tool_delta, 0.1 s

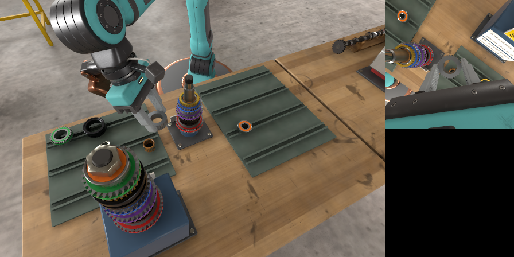R -80 378 296, 34 93 -11, -28 -1 -96, 47. Camera 559, 1 82 58, 100 -1 0

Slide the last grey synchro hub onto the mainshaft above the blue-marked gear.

R535457454502501498493
